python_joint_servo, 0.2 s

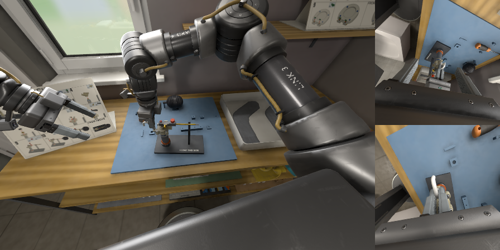R joints 112 -1 -106 91 -68 20 -69, 502 28 996, 3 8 -100, 96 -30 0, 7. L joints 107 54 -83 117 -69 31 77, 461 211 1101, 0 -56 -83, 100 0 0, 87. Torso joints 708. Base. Head -16 50. Camera 124 -21 1400, 62 -18 -76, -28 -96 0
right.servo_j([1.949, -0.022, -1.845, 1.584, -1.194, 0.345, -1.201])
right.gripper.move(0.007)
left.servo_j([1.872, 0.947, -1.452, 2.050, -1.208, 0.538, 1.340])
left.gripper.move(0.087)
torso.move(0.708)
base.move(0.000, 0.000, 0.000)
head.move(-0.280, 0.865)

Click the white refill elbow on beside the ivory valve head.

right.servo_j([1.937, -0.022, -1.849, 1.587, -1.187, 0.331, -1.199])
right.gripper.move(0.000)
